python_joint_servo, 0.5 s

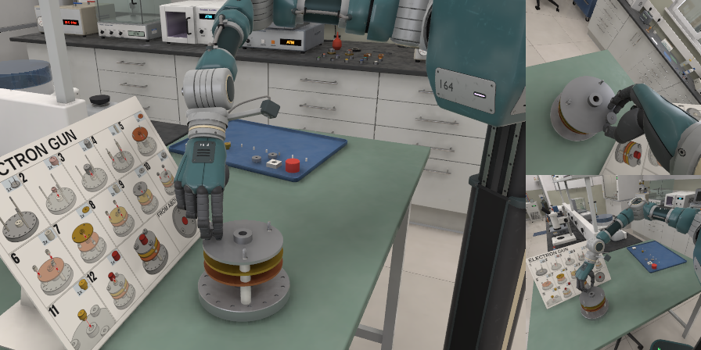R joints 99 39 -116 96 101 -32 -9, 565 -33 119, 0 0 -100, 50 87 0, 30, tips 15 24 124, 24 69 125, 6 69 125, -10 40 66, -21 39 59. Torso joints 753. Base. Camera 805 635 523, -40 -82 -41, -90 44 -1
arm.servo_j([1.726, 0.674, -2.024, 1.679, 1.758, -0.562, -0.152])
arm.gripper.move(0.030)
arm.move_thumb(0.015, 0.024, 0.124)
arm.move_index(0.024, 0.069, 0.125)
arm.move_middle(0.006, 0.069, 0.125)
arm.move_ring(-0.010, 0.040, 0.066)
arm.move_little(-0.021, 0.039, 0.059)
torso.move(0.753)
base.move(0.000, 0.000, 0.000)

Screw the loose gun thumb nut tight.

arm.servo_j([1.431, 0.553, -1.580, 1.284, 2.097, -1.207, -1.269])
arm.move_index(0.024, 0.070, 0.125)
arm.move_middle(0.006, 0.070, 0.125)
torso.move(0.754)
